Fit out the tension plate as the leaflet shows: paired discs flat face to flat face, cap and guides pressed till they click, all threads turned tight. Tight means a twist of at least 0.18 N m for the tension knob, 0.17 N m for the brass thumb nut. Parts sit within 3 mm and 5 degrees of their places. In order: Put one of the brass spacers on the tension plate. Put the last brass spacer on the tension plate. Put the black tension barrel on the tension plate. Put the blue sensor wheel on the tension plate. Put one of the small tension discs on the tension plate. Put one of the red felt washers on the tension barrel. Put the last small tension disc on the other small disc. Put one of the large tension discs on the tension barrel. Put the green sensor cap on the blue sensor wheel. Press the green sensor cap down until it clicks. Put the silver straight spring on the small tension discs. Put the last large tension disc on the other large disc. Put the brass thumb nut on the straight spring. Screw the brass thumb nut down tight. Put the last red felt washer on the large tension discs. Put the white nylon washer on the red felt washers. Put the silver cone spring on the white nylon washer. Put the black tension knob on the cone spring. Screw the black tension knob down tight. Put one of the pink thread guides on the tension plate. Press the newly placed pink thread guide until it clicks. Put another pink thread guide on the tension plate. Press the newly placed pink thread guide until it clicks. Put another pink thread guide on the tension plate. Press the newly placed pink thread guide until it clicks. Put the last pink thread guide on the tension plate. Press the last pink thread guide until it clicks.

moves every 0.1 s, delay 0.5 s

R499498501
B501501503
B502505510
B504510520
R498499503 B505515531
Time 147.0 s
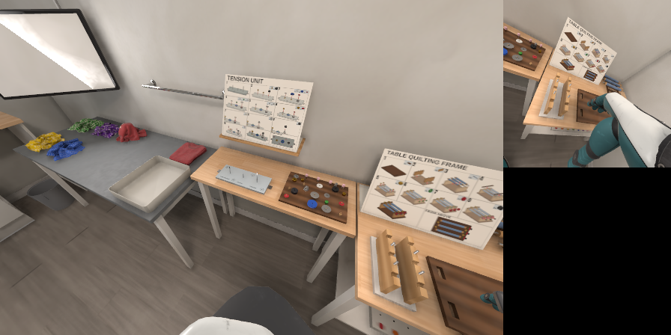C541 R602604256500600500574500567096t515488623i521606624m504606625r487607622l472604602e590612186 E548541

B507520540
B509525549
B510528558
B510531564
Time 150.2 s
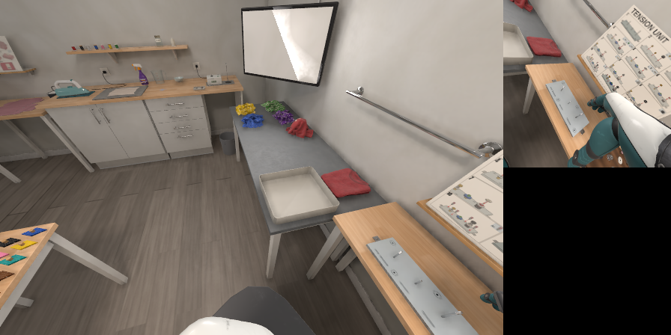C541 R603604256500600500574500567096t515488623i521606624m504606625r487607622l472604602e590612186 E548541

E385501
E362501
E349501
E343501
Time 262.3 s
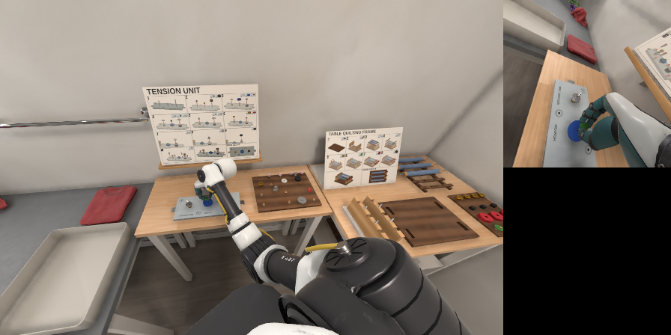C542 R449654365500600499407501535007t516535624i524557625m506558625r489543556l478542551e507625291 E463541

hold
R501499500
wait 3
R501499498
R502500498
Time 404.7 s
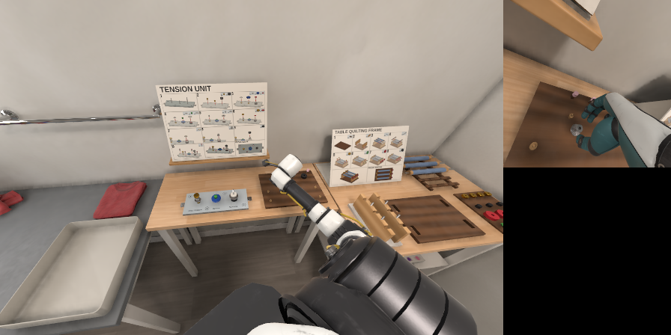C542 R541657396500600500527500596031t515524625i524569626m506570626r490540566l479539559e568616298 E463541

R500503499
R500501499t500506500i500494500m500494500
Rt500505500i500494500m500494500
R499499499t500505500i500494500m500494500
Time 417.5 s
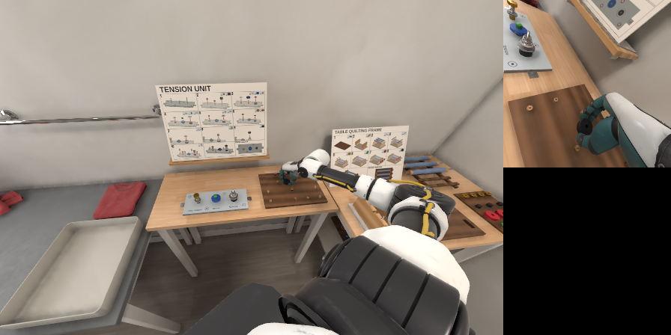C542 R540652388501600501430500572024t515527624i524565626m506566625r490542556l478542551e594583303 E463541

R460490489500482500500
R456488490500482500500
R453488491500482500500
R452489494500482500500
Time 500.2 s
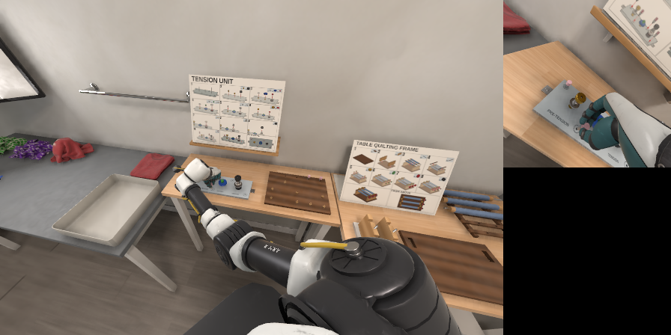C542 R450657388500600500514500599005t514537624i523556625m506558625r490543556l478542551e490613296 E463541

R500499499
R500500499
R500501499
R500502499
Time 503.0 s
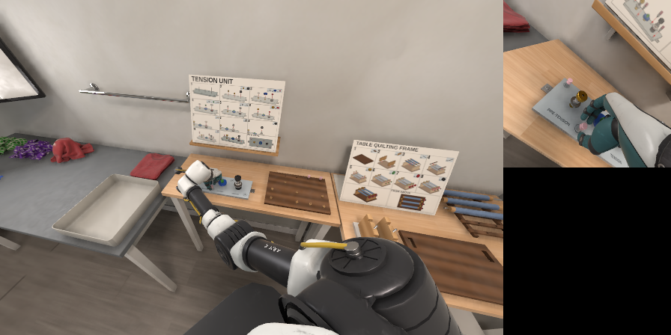C542 R450658389500600500514500599022t514528624i524565626m506565625r490540565l478540558e490613296 E463541

R500503502
R500506499
R500507498
R501509498500500499500t501501500
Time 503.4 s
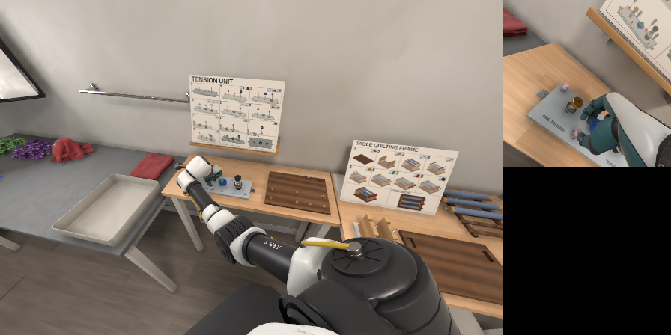C542 R451656393500600500514500599022t514528624i524565626m506565625r490540566l479539559e490610300 E463541

R501510498
R501509499
R501505498
R501500498
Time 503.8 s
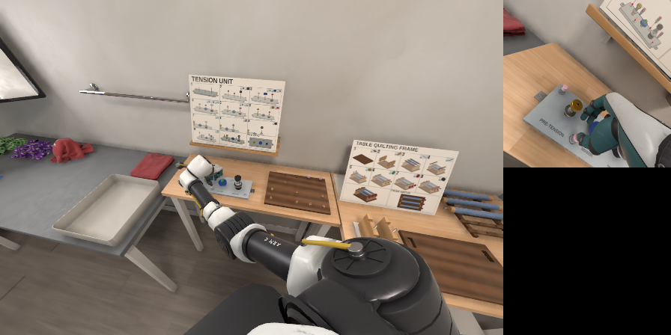C542 R450657395499600500514500599023t515528624i524565626m506565625r490540566l479539559e489609302 E463541

R500496496
R499494493t501501501
R498494487
R498498483
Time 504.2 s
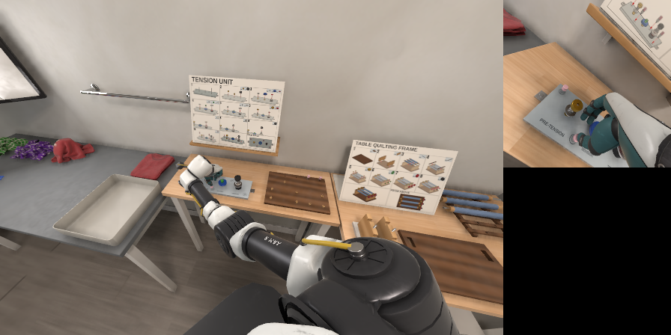C542 R450657395500600500514500599023t515528624i524565626m506565625r490540566l479539559e489609302 E463541

R499505487
R499511495t500507499i500494500m500495500
R499510499
R500505500t499507500i500494500m500495500
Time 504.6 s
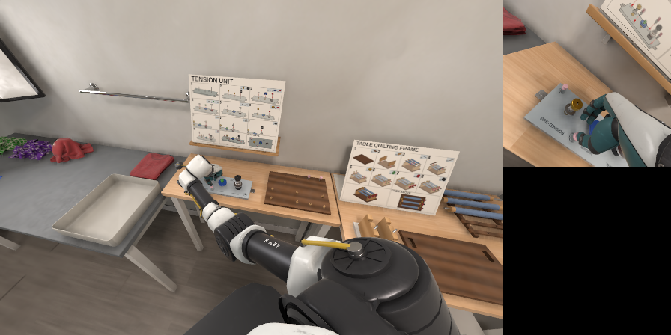C542 R450656391500600500514500599022t515529625i524565626m506565625r490540566l479539559e490611298 E463541

Rt499504500i500494500m500495500
Rt500499500i500494500m500495500
Ri500493500m500495500
R500499498t500503499i499497499m500499499
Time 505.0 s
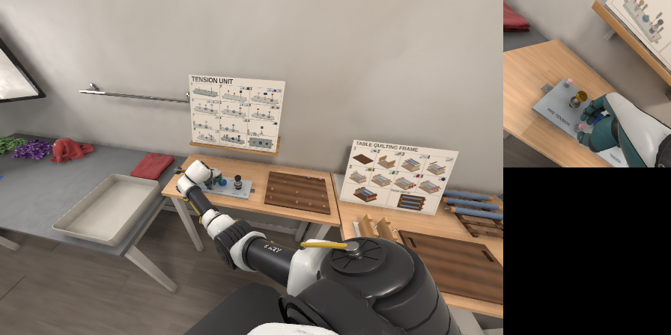C542 R450660389500600500514500599013t516533624i524561626m506562626r490540566l479539559e490613297 E463541

Rt500509498i498495498m500497498r500500499
Rt501515496i498494497m500495497r500500497l500500497
R500497498i498492497m500494497
Rr500500497
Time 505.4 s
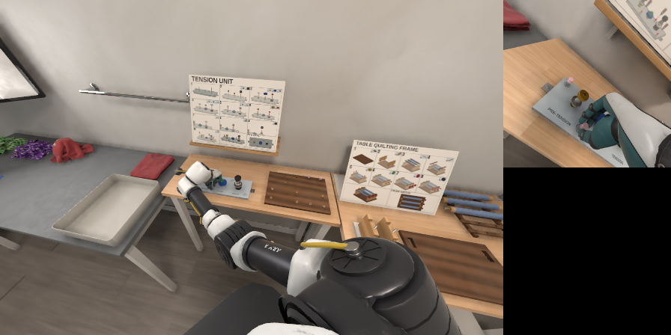C542 R450660389500600500514500599008t515534625i525556626m506558626r490540566l479539559e490613296 E463541

R500496499m500493497r500500497l501501498
R500495499t501514495i498491496l501501498
Rr500500497l501501498
Rm499492496l500500498
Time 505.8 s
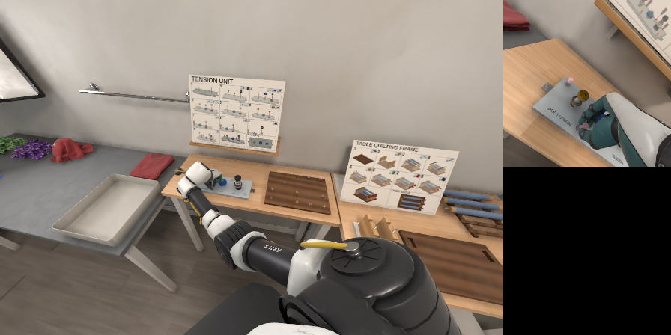C542 R450660389500600500514500599004t515537624i524555626m506557625r490540564l479540557e490613296 E463541

Ri497492497r500501497l500500498
hold
Rt501511496i498494498m500494497l500500499
R501497499t500504499i500498499m500498499r500499501
R501498499t500499500i501501500m500501500l500500501
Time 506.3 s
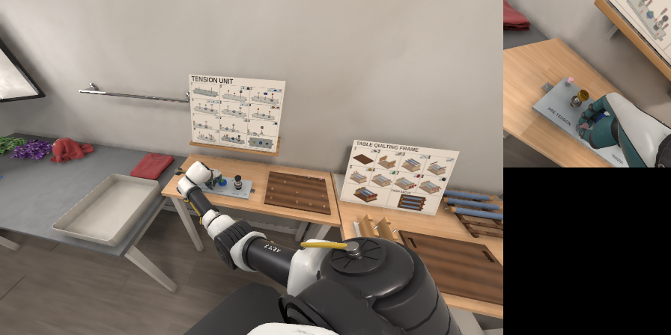C542 R450660388500600500514500599004t515537624i525554625m507557625r490540560l479541554e490613296 E463541

Rt500497500i500503500m500503500
Rt500495500i500505500m500505500
Rt500491500i501512500m500510500r500500503l500500502
Rt500494500i499509500m500506500r500500504l500500503
Rt500497500i499505500r500499503l500500503
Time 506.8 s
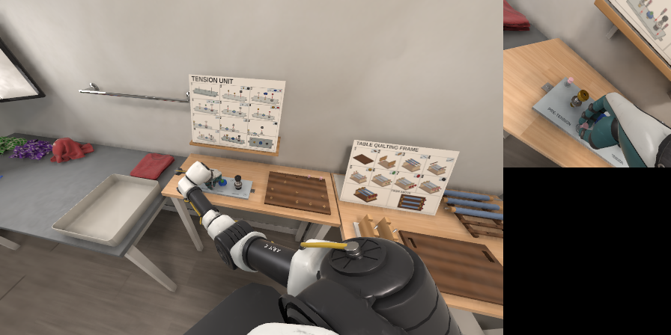C542 R450660389500600500514500599006t515536625i525555626m506557625r490540559l479540553e490613296 E463541

Ri499500500r500500502
R500497498r500500502l500500502
R500487498r500501503
R504475497r500500502
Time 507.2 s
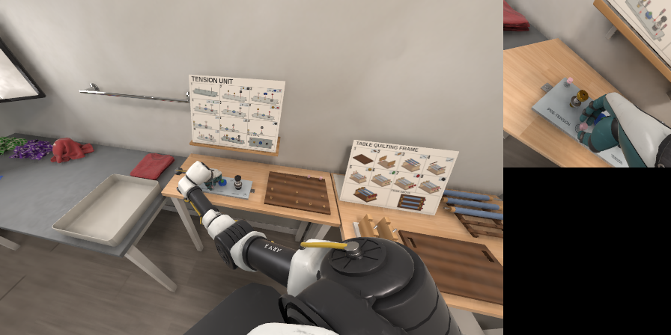C542 R450660389500600500514500599023t515528625i525566626m506566625r490540561l478540555e490613296 E463541

R516467494l501499502
R530467490r500500501
R541471489l500499501
R547477489500499500500
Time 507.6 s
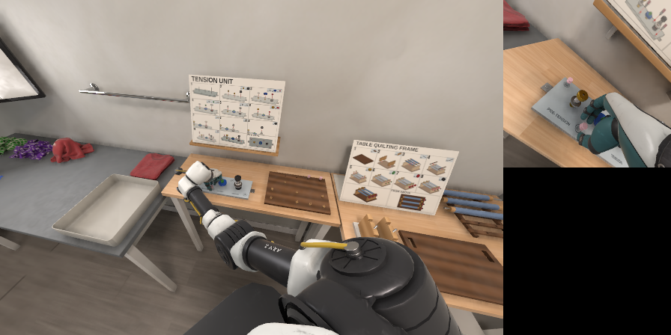C542 R450660389500600500514500599023t515528625i524566626m506566625r490540564l478540557e490613296 E463541

R549484489
R550489490
R551495492499499499500
R552499495
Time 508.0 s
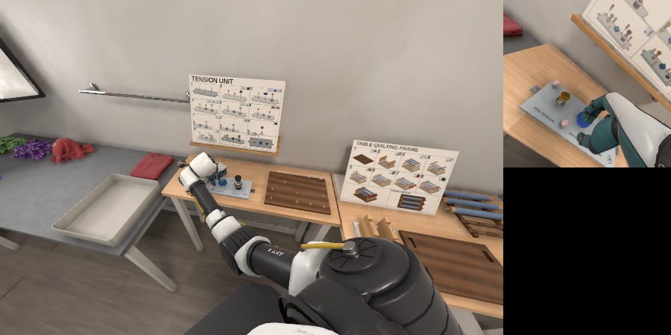C542 R462645386500600500514500599023t515528625i524566626m506566625r490540566l479539559e496619294 E463541

R552504499500499500500
R552507501500499500500
R551507503500499500500
R551506505500499500500
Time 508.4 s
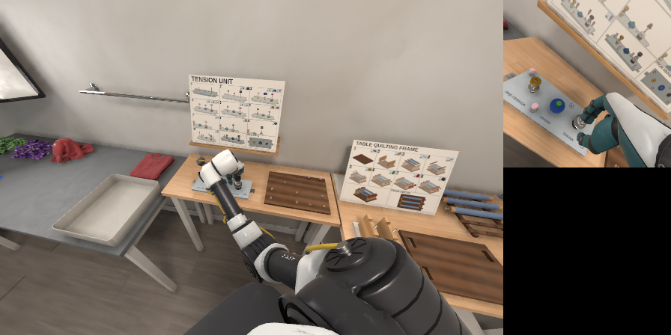C542 R480641383500600500513500599023t515528625i524566626m506566625r490540566l478539559e507625292 E463541

R550504507500499500500
R551502508
R551500509
R551499510
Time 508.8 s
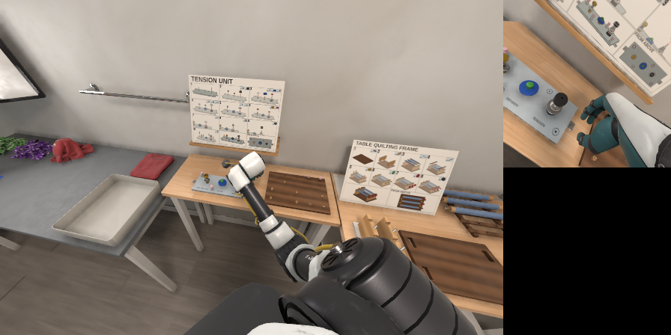C542 R505644383500600500511500599023t515528625i524566626m506566625r490540566l478539559e539628294 E463541

R549498512
R549499515
R548500518
R548501520500501500500
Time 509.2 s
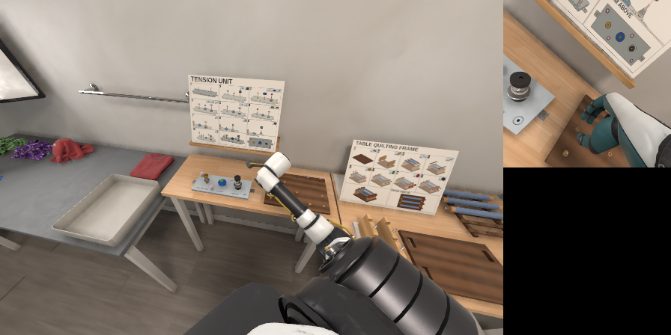C542 R528646387500600500510500599023t515528625i524566626m506566625r490540566l478539559e569617296 E463541

R546503521
R546504523500502500500
R544507523501502499500
R541509522501502499500
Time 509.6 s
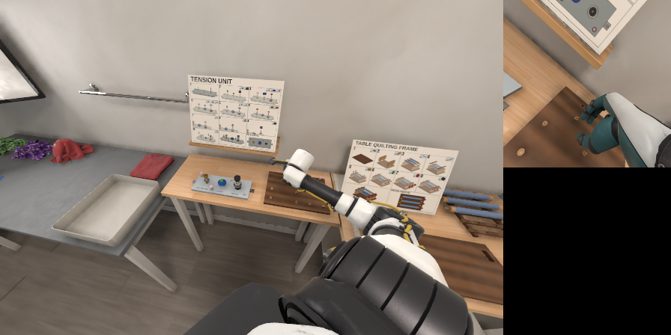C542 R549647393500600500510500599023t515528625i524566626m506566625r490540566l478539559e590593300 E463541

R529512516
R515511509
R505507502
hold
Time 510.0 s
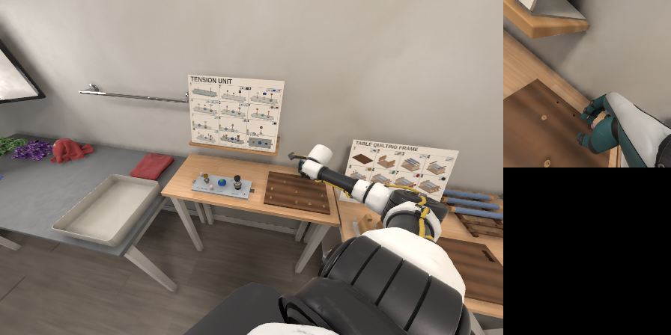C542 R566649402499600500512501599023t515528625i524566626m506566625r490540566l478539559e593586302 E463541

hold
R499498499500501500500
hold
hold
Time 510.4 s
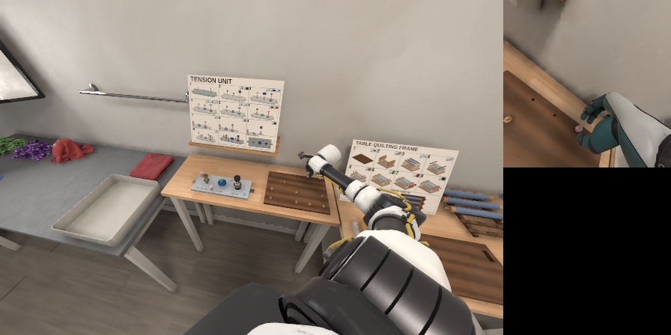C542 R578654408500600500513500599023t515528625i524566626m506566625r490540566l478539559e586593304 E463541

R499503498
R499507498
R500509499
R500509499
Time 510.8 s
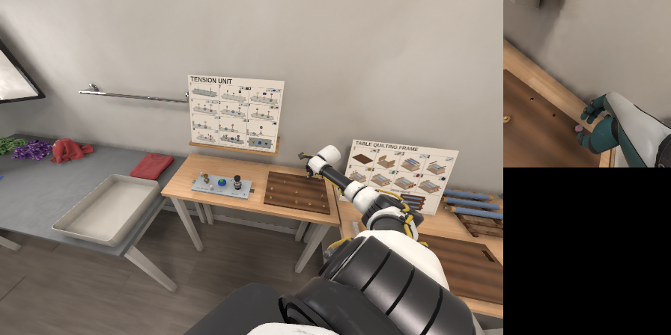C542 R578654409500600500514500599023t515528625i524566626m506566625r490540566l478539559e586594304 E463541

R499508498
R499506499t500506500i500494500m500495500
R499502499
R499500498t500506500i499493500m500495500
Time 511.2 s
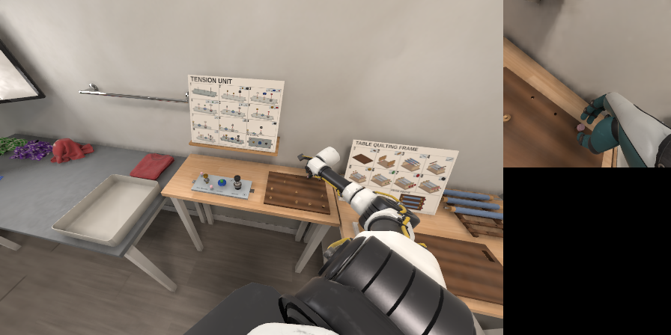C542 R578657409500600500514500599023t515528625i524566626m506566625r490540566l478539559e585596304 E463541

R500499498t500505500i499493500m500495500
Rt500505500i500493500m500495500
Rm500495500
Rt500505498i499497498m500499499
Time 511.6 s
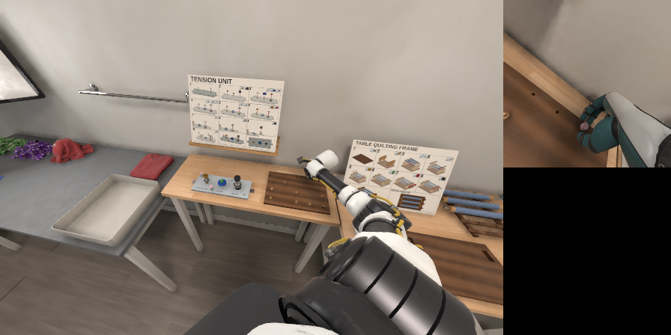C542 R578661409500600500514500599015t515532625i524561626m506562625r490540566l478539559e582599304 E463541

Rt501509497i499496498m500497498r500500498l501500498
Rt501514495i498495497m500496497r500500497
R499498499t501512496m500495497l501501497
Rt501512496i498494498m500494497r500500497
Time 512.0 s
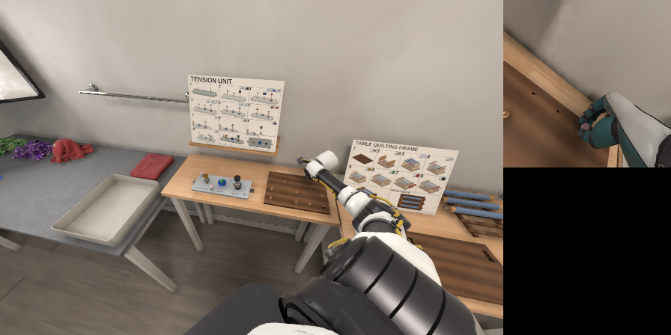C542 R578661409500600500514500599007t515535625i524555627m506558626r490540566l478539559e582599304 E463541

R499496499r500500497l500500498
R500488499r500500497l500500498
R499479499
R496473498r500500497l500501498
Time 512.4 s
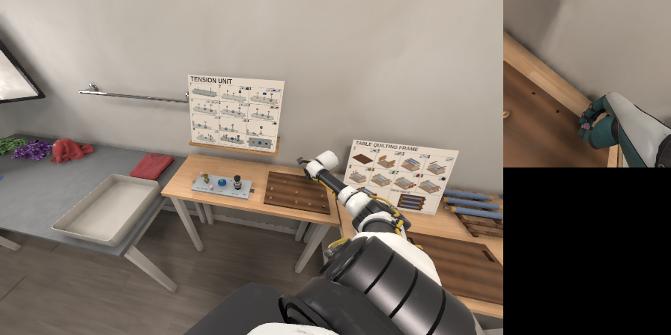C542 R578661408500600500514500599005t515537624i524555625m506559625r491540564l479539557e582599304 E463541

R492470497500501500500
R481465496500503500500r500501497l500501498
R470461494500503500500
R463460493500502500500
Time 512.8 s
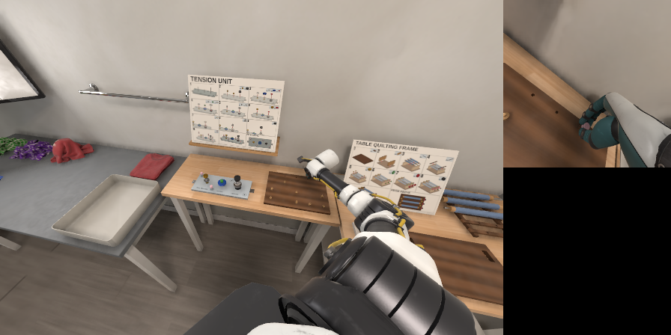C542 R578657409500600500514500599005t515537624i523555626m507558625r491540560l479540555e584596304 E463541

R460461492500502500500r499501499l500501498
R458463491
R458463490499501500500
R460463489499501500500r500502499
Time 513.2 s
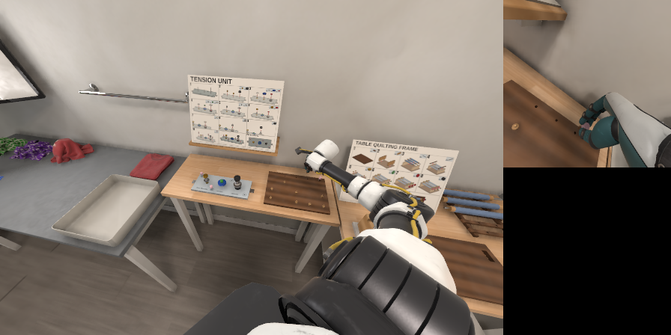C542 R570643407500600500517500598005t515537624i523555626m507558625r491541557l479541552e590587305 E463541

R461462488500501500500
R461463487500501500500
R460464486
R456469485
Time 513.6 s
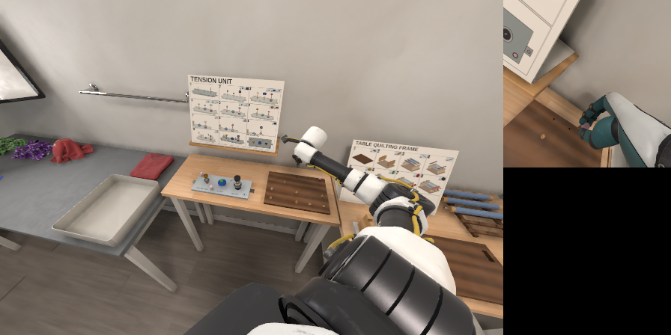C542 R553627404500600500520500598005t515537624i523555626m507558625r490541556l478542551e587588308 E463541

R453477485500501500500
R448489486
R447499487
R447509489499500499500
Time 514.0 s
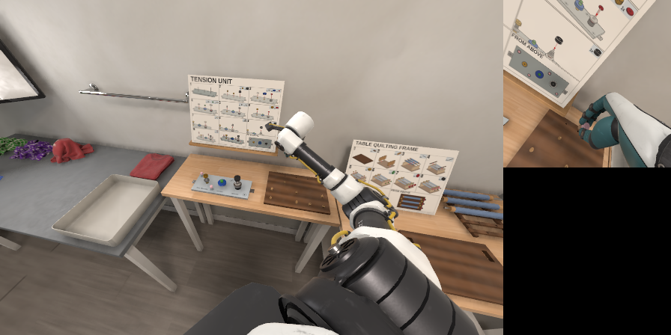C542 R536612399500600501521499598005t515537624i523555626m507558625r490543556l478542550e572599313 E463541

R449516490
R451522492
R453525494
R455528496
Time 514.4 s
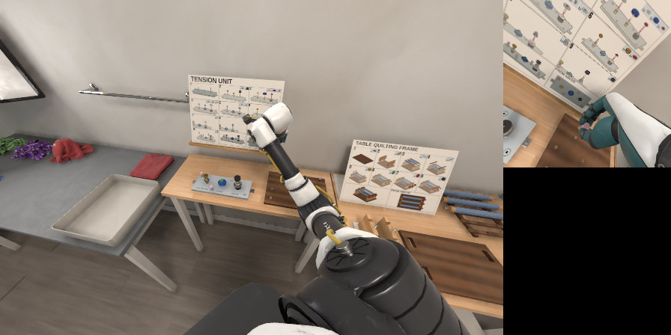C542 R515607393499600501522500597005t515537624i523555626m507558625r490543556l478542550e540611316 E463541

R457531498
R460535502500501500500
R465538506
R473541512501501501500
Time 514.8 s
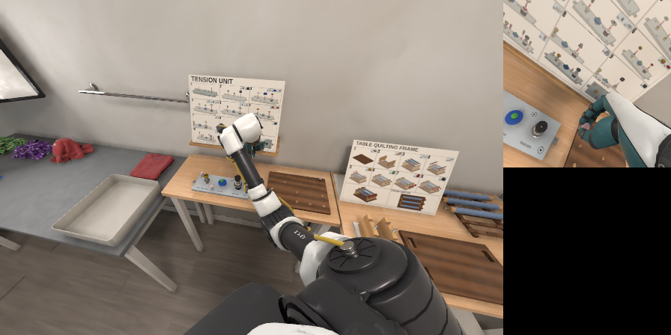C542 R494616390500600500522500597005t515537624i523555626m507558625r490543556l478542550e515616309 E463541

R482543518501501501500
R492544523501502501500
R501542525
R505532519501502500500
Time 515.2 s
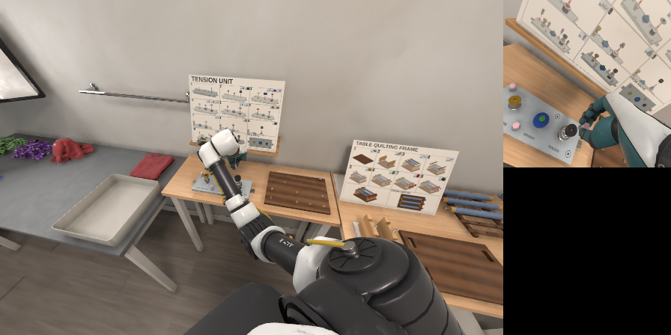C542 R477631391501600499523501597005t515537624i523555626m507558625r490543556l478542550e503617302 E463541

R506521511501502500500
R504509504
hold
hold
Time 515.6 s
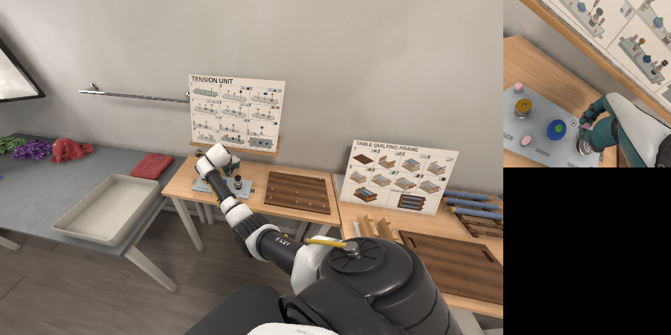C542 R472649399500600499525501597005t515537624i523555626m507558625r490543556l478542550e501615303 E463541

hold
hold
hold
R500499499
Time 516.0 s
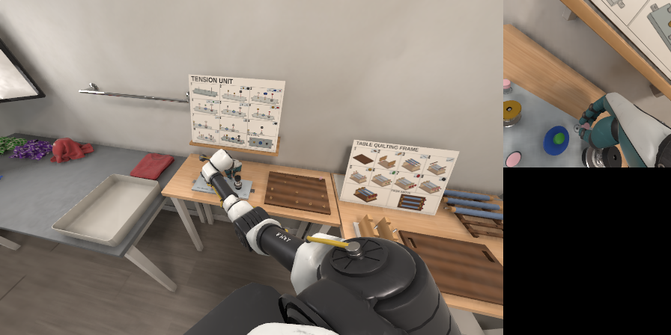C542 R473657404500600500526500596005t515537624i523555626m507558625r490543556l478542550e501612307 E463541

R499501499
R499502499
R499502499
R500502499
R500503498
hold
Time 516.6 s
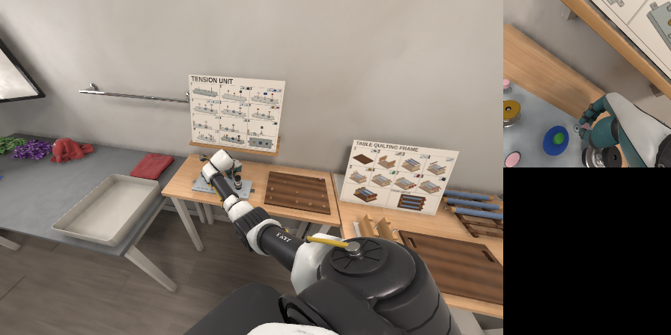C542 R474657404500600500526500596005t515537624i523555626m507558625r490543556l478542550e501612307 E463541

hold
hold
R500499499t502514495i499493497m499492497
R500500499t502511497i499495498m499494498
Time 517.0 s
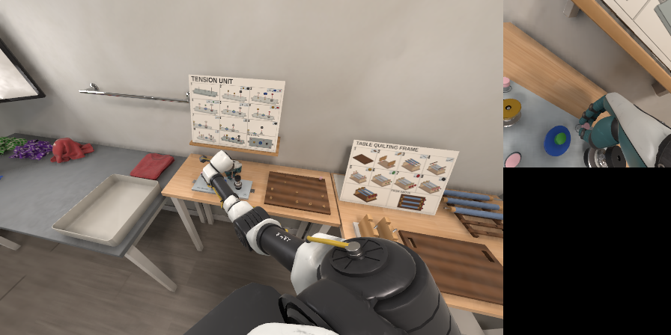C542 R473659404500600500526500596005t515537624i523555626m507558625r490543556l478542550e501612307 E463541

Rt500504499i500498499m500498499
Rt500498500i499501500m501501500
Rt500496500i500503500m501503500
Rt500495500i500505500m500505500
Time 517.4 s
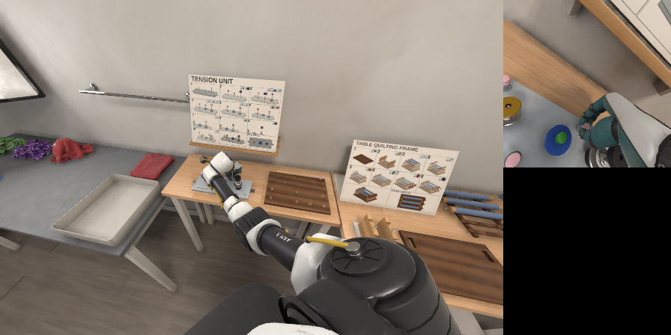C542 R473660404500600500526500596005t515537624i523555626m507558625r490543556l478542550e501612307 E463541

Rt500492500i500510500m500508500r500498504l500498504
Rt500495500r500499504l500499503
Ri500504500m500501500r500498507l501498505
Rr500499504l500499502
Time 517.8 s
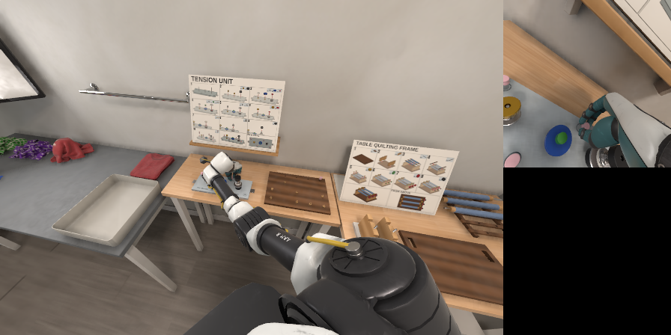C542 R474660404500600500527500596008t515535624i524557626m507560625r490543556l478542550e501612307 E463541

R500495499r500500503l500500502
R500492499r500500502l500500502
R500487499r500500502
R500484500r500500502
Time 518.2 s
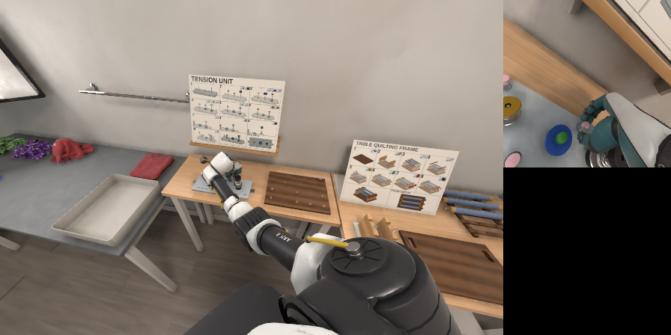C542 R474661404500600500526500596024t515529624i524566626m507568625r490542559l478541553e501612307 E463541

R502488506r500500502l500500502
R505495513
R505499512
R503501508
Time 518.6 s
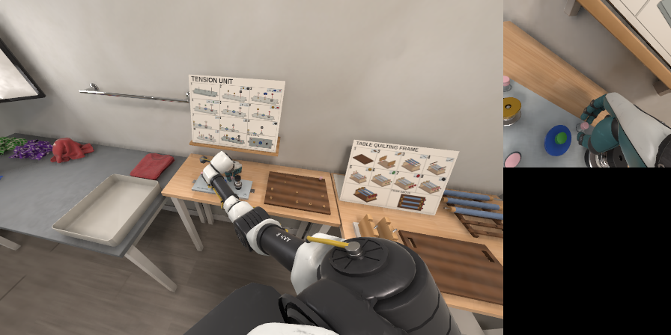C542 R474659404500600500526500596023t515528624i524566626m507565625r490541564l478540557e501612307 E463541

R500504502l501499501
R500505499
R500507498
R501509498t499500500
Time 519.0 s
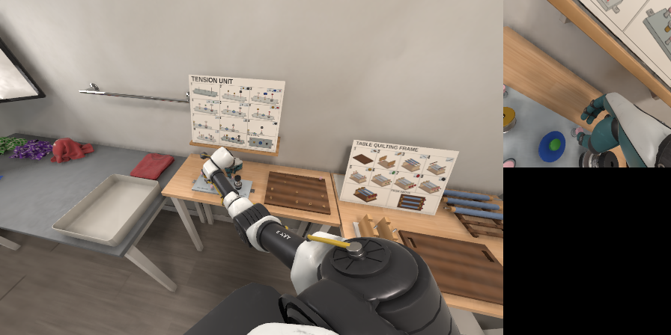C542 R475656408500600500527500596023t515528624i524566626m507565625r490541566l478540559e501609311 E463541

R501510498
R501509497
R501504497t500499501
R501500497
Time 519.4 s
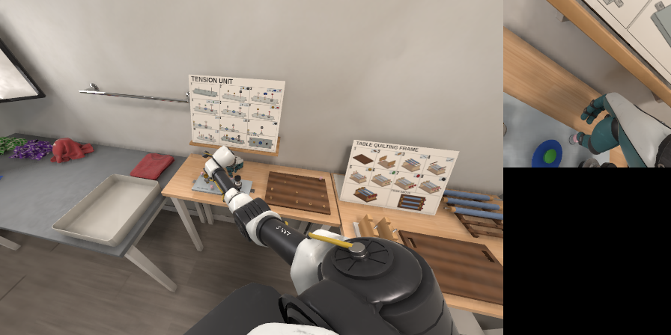C542 R475657410500600500526500596022t516529624i524566626m507565625r490541566l479539560e501607312 E463541

R500496496
R499494493
R496494487
R495497483
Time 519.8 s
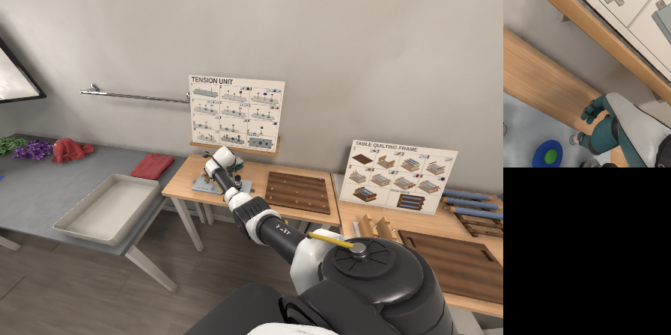C542 R475657411500600500526500596022t514529624i524566626m507565625r490541566l479539560e501607313 E463541

R497505487t500501500
R500511495t500507500i500494500m500495500
R500510499
R500505500t500507500i500494500m500495500
